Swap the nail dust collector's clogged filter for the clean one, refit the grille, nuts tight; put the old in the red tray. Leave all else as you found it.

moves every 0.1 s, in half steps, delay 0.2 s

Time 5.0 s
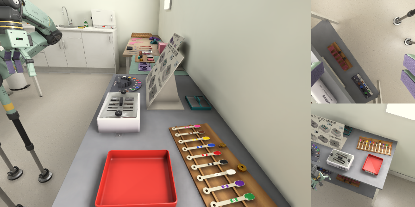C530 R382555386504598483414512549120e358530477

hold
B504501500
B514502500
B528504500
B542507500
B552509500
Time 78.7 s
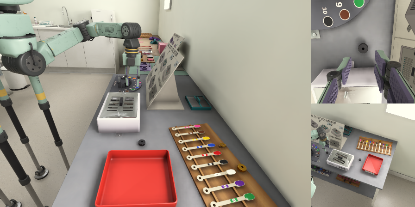C530 R473579440500600497600499498039e399526493

R493480452478600484500
R493484448478602480500e516564506
R493488450478598474500e516572504
R493490450478598468500
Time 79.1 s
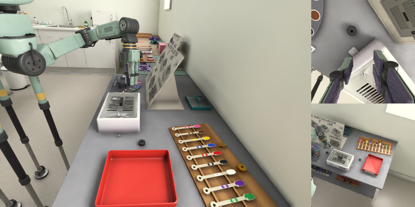C530 R472574431502598480575485436035e399535495

R493490448479596464500
R493490446479596460500
R493494448479594456500
R493496448479590452500
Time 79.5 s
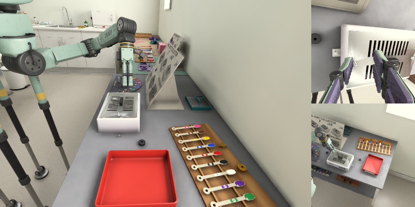C530 R470572421504593464517464408035e403550495

R493496446479590446500
R493498446479588440500
R493504448481584438500
R493508452481580436500
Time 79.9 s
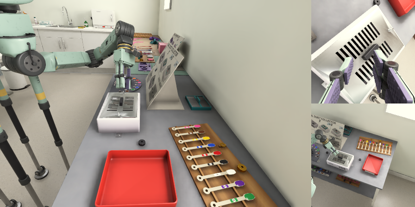C530 R468571408505583445435461435035e406565492

R493516462485566442500
R496526474487548454500
R498534488494526476500
R500536496498508492500
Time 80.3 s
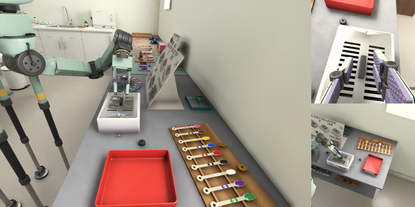C530 R467573399507573432402494484035e407582486

R500524500
R500508500500500500500
hold
hold
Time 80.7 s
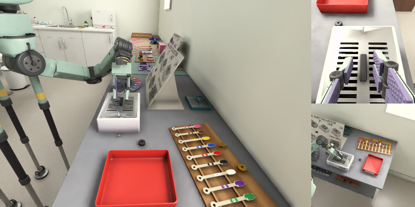C530 R467579398507571430400501491035e405590484

R500500500500500500466
hold
hold
hold
hold
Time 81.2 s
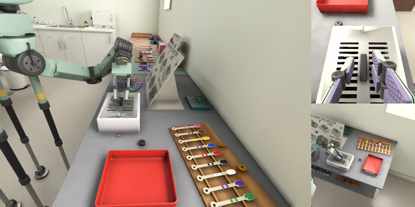C530 R467579398507571430400501491027e405590484

hold
hold
hold
hold
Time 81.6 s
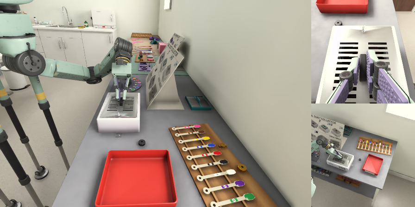C530 R467579398507571430400501491012e405590484

hold
R500486500
R500474500
R498468500
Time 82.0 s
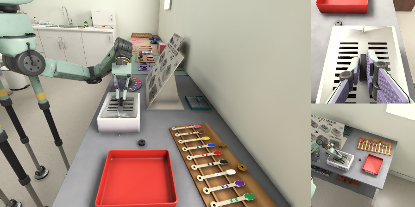C530 R467579398507571430400500491012e405590484

R498468498
R494468482
R487470460
R483474440
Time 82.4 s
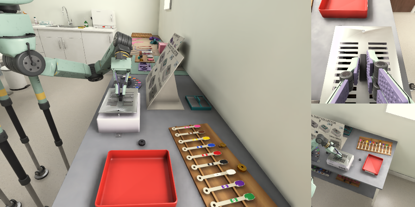C530 R467573398507571430400501491012e407586485

R481478432500502500500e540486479
R483484440e536490479
R487488454e526490486
R492494476e510496496
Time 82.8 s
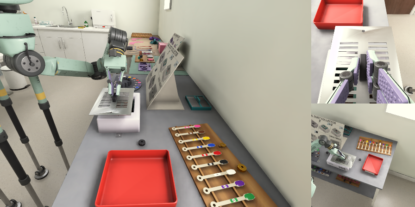C530 R463568384506571430400500492012e414581482

R496498492498500500500
R500498500
hold
hold
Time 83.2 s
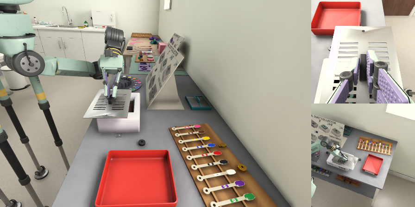C530 R462567380506571430400500492012e417580481

Re490472518
Re480444534
Re475430538
Re474428534
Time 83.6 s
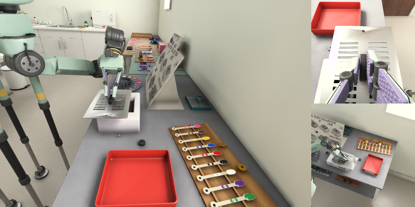C530 R462567380506571430400500492012e417578482

Re474426530
Re474424524
Re474424520
Re482446514
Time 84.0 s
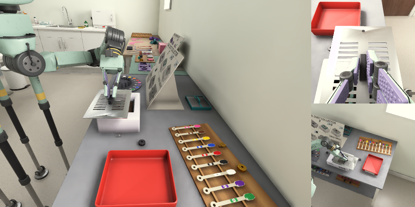C530 R462567380506571430400500492012e411563489

hold
hold
hold
hold
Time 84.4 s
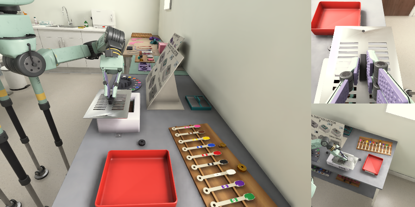C530 R462567380506571430400500492012e408552492

R492498476
R485496448
R477498420
R473500410500502500500
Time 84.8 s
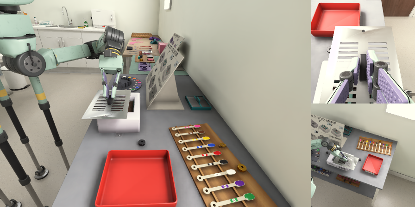C530 R461567376506571430400500492012e408551492

R471506404
R471512400
R473522406
R473534410498502500500
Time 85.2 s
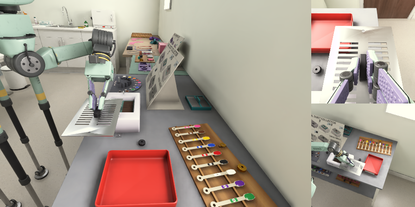C530 R455568356505571430400500493012e420544484

R477550424
R481562438500502500500
R487568460
R492568478
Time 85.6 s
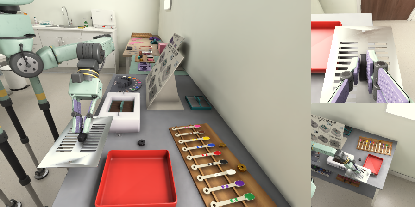C530 R450577338504571430400500494012e432539472

R496558492
R498550498
R500538502
R500528502
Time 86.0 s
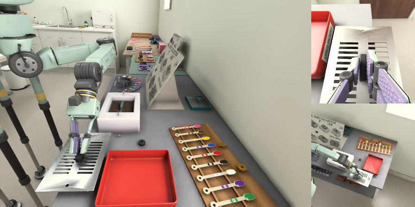C530 R448591333504571430400500494012e436543467

R500514502
hold
hold
R498500500500500500520
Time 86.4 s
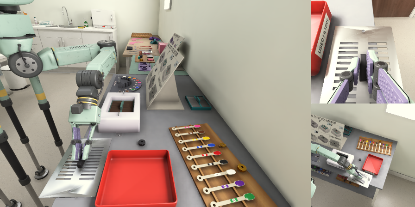C530 R448597334504571430400500494012e437546467

hold
hold
hold
hold
hold
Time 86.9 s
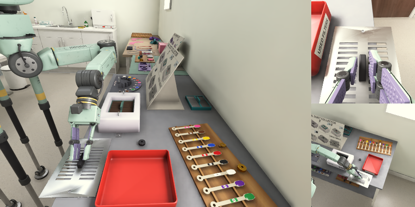C530 R448597334504571430400500494024e437546466

hold
hold
R502474504
R504448512
R513438542
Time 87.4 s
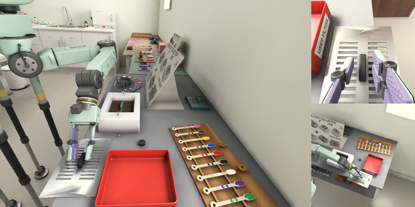C530 R448596334504571430400500494032e437546467

R521440572502500500500
R527444590
R527452596502498502500
R529458600
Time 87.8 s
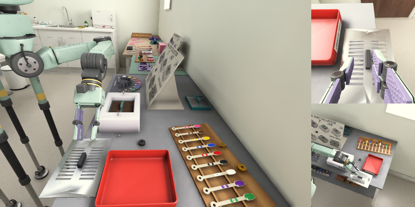C530 R451583345505572430400501494032e430542474

R529462602502500500500
R529466604502500500500
R529472604
R534478606502498500500
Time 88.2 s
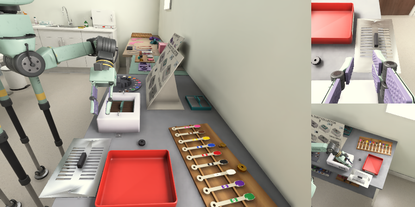C530 R457574366505572431400500493032e416545487

R531490604
R529514598504500502500
R523536582504500502500
R515550552
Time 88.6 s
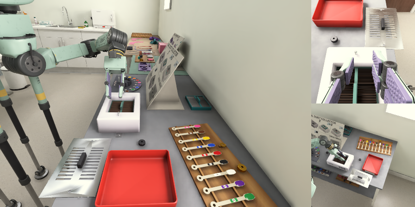C530 R464570389506573432400501492032e403550495

R506554520
R502552504
R500540500
R500522500
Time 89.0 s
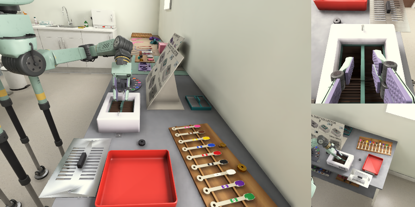C530 R467581398505574432400500492032e398557497

R500508500
hold
hold
R500500500500500500468
hold
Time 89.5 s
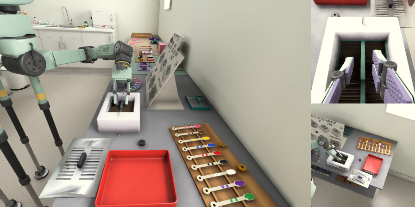C530 R467585398506574433400500492032e397560497

hold
hold
hold
hold
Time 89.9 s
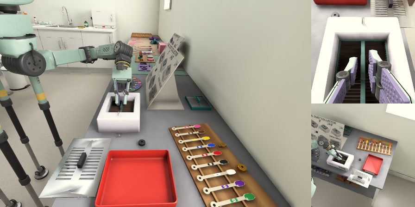C530 R467585398505574433400500492015e397560497

hold
hold
hold
hold
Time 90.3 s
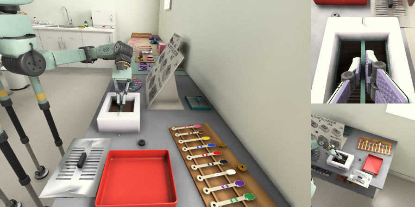C530 R467585398505574433400500492008e397560497

hold
hold
R500478500
R500456500
R500446500
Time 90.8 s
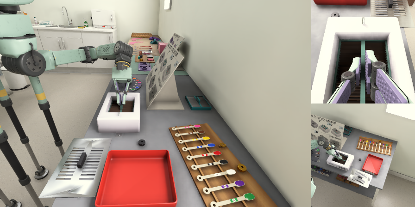C530 R467585398505574433400500492007e397560497

R504444492
R513446464500500500500
R523452432
R531468410
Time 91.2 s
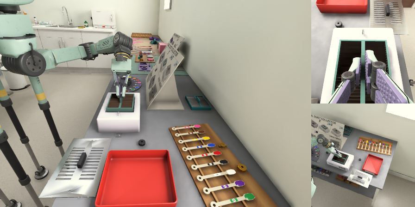C530 R467574397506574433400500492007e399554497

R535480399
R535490399
R534496395
R536504395
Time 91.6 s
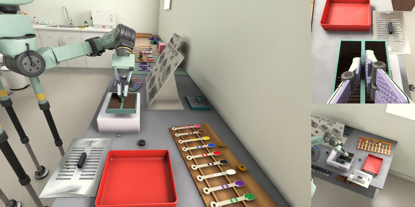C530 R473566380505574433400499492007e415545488

R537506397
R537510399
R535514397
R536520395
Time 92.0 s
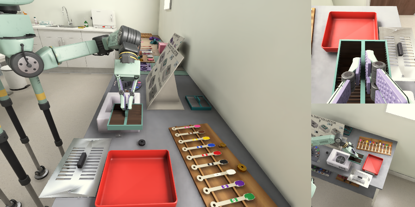C530 R481566357505574433400499492007e431540473

R537524399
R535530403
R533538412500500498500
R523540434
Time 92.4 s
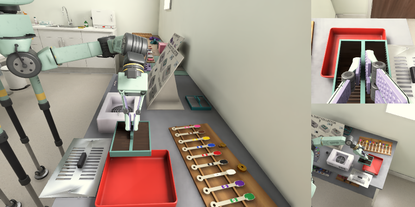C530 R488570335505574433400499492007e443539454

R514536466
R508522488
R502510498
hold
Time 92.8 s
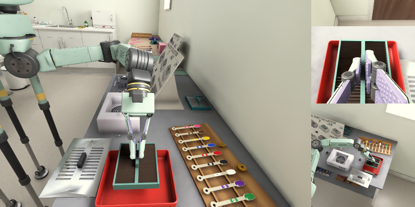C530 R493578320505574433400500492007e449542441

hold
R502520500
R502540498
R502546498498498500500
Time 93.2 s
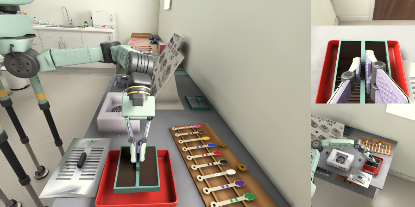C530 R493579320505574433400500492007e449542441

R500540500
R500536502
R500532502
R502518500
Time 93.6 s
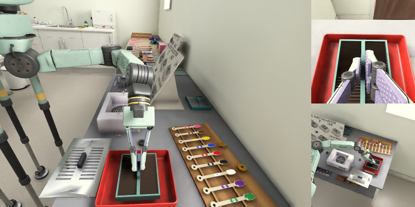C530 R494587319506574433400500491007e450547442

R500506500
hold
hold
R500502500502500500523
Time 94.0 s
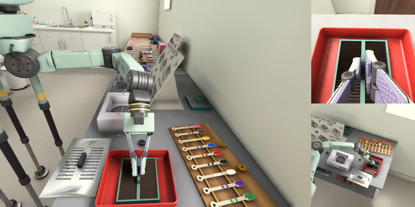C530 R494592320506574433400500491007e450549442

hold
hold
hold
hold
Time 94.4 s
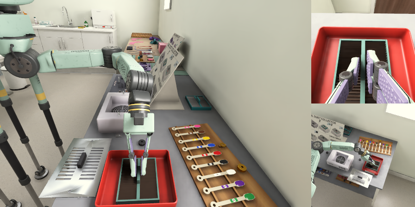C530 R494592320506574433400500491016e450549441

hold
hold
hold
R502476506
R504454514500496500500
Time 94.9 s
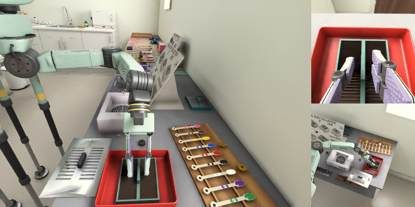C530 R494592320506574433400500491030e450549441

R508444532500472500500
R511446548500444500500
R515454562500430500500
R517464568500428502500e458400533
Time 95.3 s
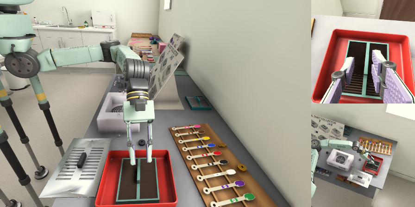C530 R495583325516574435403500476030e448542445

R517474574500428502500e472452526
R519480576502426502500e482480522
R519484578502426502500e492492508
R519486578500426500500e498494500
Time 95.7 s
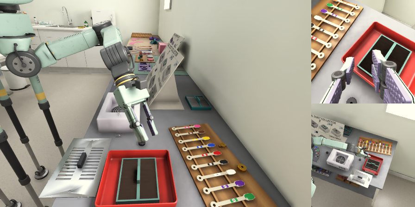C530 R499575340547574452429500430030e440524453

R519490578500426500500e506504492
R517492580502426502500e512508484
R515496578502428504500e512498478
R515498574502432502500
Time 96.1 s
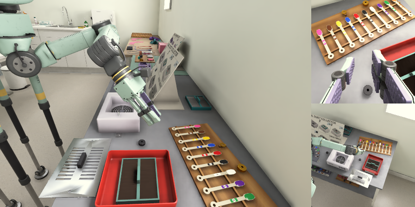C530 R503572357565575484476499403030e439523455

R511500560502444502500
R507502542500460502500
R502502522500478502500
hold
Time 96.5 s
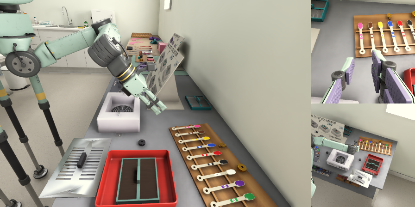C530 R506572371565575513520499402030e441521450

hold
hold
hold
B502496500
B507490500
